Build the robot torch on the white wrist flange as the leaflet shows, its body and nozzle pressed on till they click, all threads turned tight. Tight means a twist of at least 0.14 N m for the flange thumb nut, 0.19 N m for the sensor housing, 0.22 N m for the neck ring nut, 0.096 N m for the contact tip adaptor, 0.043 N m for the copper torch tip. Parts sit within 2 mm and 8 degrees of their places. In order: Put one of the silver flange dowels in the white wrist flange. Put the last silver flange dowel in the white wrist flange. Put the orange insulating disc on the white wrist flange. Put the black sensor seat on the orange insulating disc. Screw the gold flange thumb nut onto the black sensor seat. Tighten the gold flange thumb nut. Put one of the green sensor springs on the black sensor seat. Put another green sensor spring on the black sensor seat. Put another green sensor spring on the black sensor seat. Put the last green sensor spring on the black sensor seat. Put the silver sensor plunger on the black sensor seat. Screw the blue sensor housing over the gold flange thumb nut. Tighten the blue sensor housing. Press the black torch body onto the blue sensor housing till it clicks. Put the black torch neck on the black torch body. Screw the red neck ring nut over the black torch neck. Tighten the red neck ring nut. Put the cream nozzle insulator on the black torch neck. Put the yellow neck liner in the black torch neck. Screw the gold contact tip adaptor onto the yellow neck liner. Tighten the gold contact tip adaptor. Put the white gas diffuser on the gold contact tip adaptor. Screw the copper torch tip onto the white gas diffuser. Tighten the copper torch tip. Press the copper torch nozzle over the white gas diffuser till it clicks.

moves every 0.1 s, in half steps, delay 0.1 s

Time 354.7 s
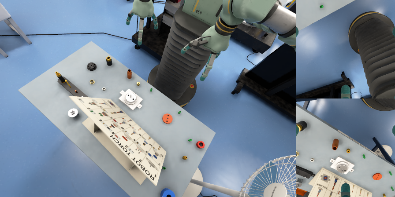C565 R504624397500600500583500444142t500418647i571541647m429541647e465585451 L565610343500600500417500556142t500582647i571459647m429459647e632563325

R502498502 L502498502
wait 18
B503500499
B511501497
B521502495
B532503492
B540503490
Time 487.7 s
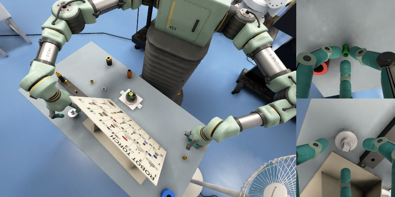C565 R423669306500600500561500580059t500462647i533519646m467519646e435600376 L578684276500600500409500542016t500515647i513492647m486492646e639598299

Lt500498498i496503497m502502498
Lt500497497i494504496m503502497
Lt500495498i493505496m504502498
Lt500494498
Li496505498
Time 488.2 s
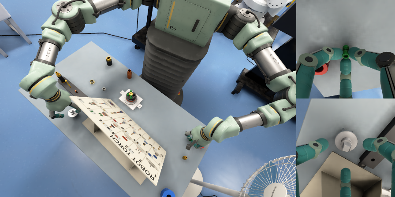C565 R423669306500600500561500580059t500462647i533519646m467519646e435600376 L578684276500600500409500542008t500513646i510492646m491495644e639598299

hold
Li498507498
hold
hold
L493478507498502500500
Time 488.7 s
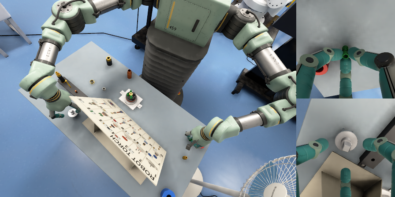C565 R423669306500600500561500580059t500462647i533519646m467519646e435600376 L578684276500600500409500542006t500513647i509492646m493496644e639598299

L480458517498506500500
L452442536498510500500
L425438558500516500500
L399442576500520500500
L386446585500522500500
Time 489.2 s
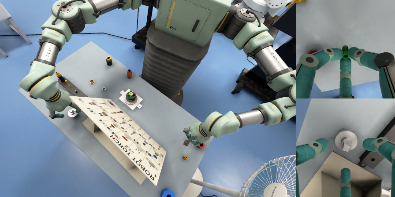C565 R423669306500600500561500580059t500462647i533519646m467519646e435600376 L572678280500600499411500546006t500513647i509492646m493496644e636594299

L381452590500522500500
L379456592500522500500
L379458592502522500500
L377462593502522500500
L377464593502522500500
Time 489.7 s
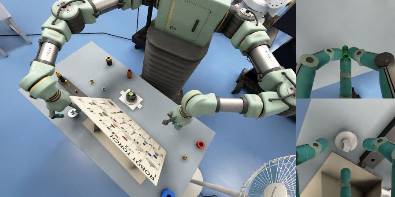C565 R423669306500600500561500580059t500462647i533519646m467519646e435600376 L550669297500600499419500558006t500513647i509492646m493496644e617589295

L377466595500522500500
L375468595500522502500
L377470595500522502500
L377474595500522502500
L379478592500522502500
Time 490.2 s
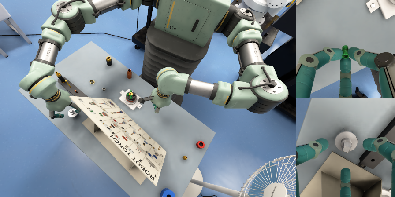C565 R423669306500600500561500580059t500462647i533519646m467519646e435600376 L525663314500600500428500570006t500513647i509492646m493496644e591586296

L386486585500520502500
L399494578500518500500
L423512560500516500500
L449524543
L473524524
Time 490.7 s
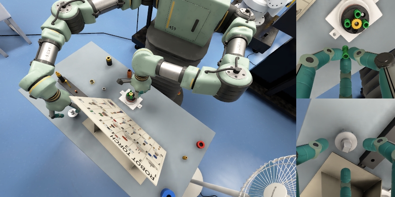C565 R423669306500600500561500580059t500462647i533519646m467519646e435600376 L505660329500600500437500578006t500513647i509492646m493496644e567586304

L489514511500504502500
L497506504500502502500
hold
hold
L502498502
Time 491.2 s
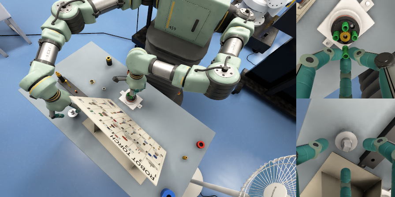C565 R423669306500600500561500580059t500462647i533519646m467519646e435600376 L500664333500600500440500580006t500513647i509492646m493496644e563588306

hold
hold
L504496501
L506496501
hold
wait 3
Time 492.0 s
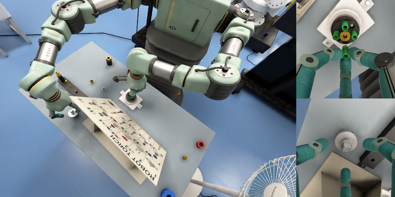C565 R423669306500600500561500580059t500462647i533519646m467519646e435600376 L500664333500600500440500580006t500513647i509492646m493496644e563588306

L502502500
L500506500
L500512500
L500512500
L502512502
L502512502
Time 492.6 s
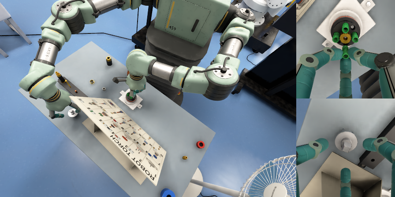C565 R423669306500600500561500580059t500462647i533519646m467519646e435600376 L500666333500600500440500580006t500513647i509492646m493496644e563589306

L502512502
L502512502
L500512500
L502512502
L502512502
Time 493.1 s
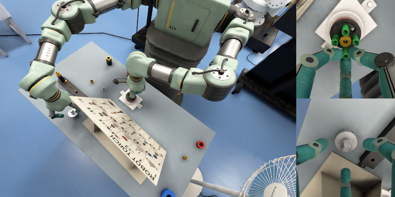C565 R423669306500600500561500580059t500462647i533519646m467519646e435600376 L500669333500600500440500580006t500513647i509492646m493496644e563591306

L504510501
L504508501
L504506501
L502506502
L502506502
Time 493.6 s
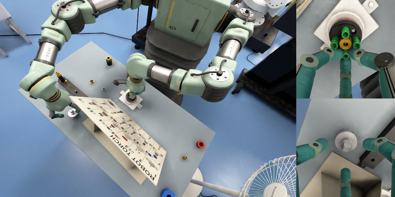C565 R423669306500600500561500580059t500462647i533519646m467519646e435600376 L500671333500600500440500580006t500513647i509492646m493496644e563593306

hold
L502502502
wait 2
R504500501 Li497505498
R504514503 Lt500498499i499503499
R505530505 Lt500501500i501500500
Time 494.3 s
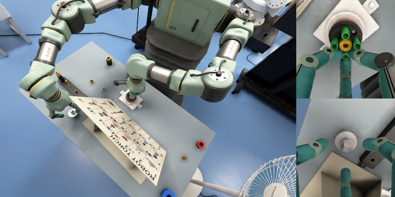C565 R423669306500600500561500580059t500462647i533519646m467519646e435600376 L500672333500600500440500580006t500512647i509492646m493496644e563593306

R505546505 L502498502t500502500i502499500m498499500
R502554504 L502492502t500503500i503499500m497498500
R502550502 L502474502t500504500i504498500m496497500
R502542504500500500500t500504500i497498500m503498500 L508452497500498500500t500501500i502499500m498499500
R504526503t500505500i496498500m504498500 L526434481500488500500t500509500i509496500m490494501
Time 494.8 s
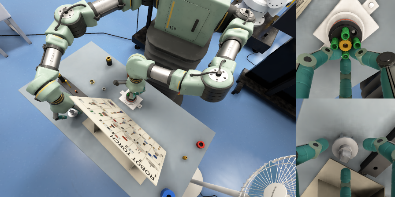C565 R423677307500600500561500580059t500462647i533519646m467519646e435605376 L500671333500600500441500580012t500516647i512491646m491495644e562593306

Rt500505500i496498500m504498500 L549428459500478500500t500516500i515493500m483490502
R504502501t500505500i496498500m504498500 L576438434500468500500t500524500i522490500m476486502
Rt500505500i496498500m504498500 L596454419500462500500t500520500i519490500m479488501
Rt500505500i496498500m504498500 L607468407500458500500
Rt500499500i496498500m504498500 L612478403500456500500m493496500
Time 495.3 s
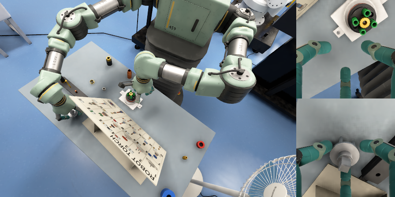C565 R423681307500600500561500580048t500469647i528516646m472516646e436607375 L507661327500600500432500573051t500535647i528483647m473484646e574585301

Rt500499500i496498500m499500500 L614484402500456500500i503499500
Rt500503499i498499499m502498499 L614486402500456498500
Rt500508498i494496498m507496498 L614490402500456498500
Rt500511497i490494496m512493496 L614492402500456498500
Ri489494496m512493496 L614494402500456500500
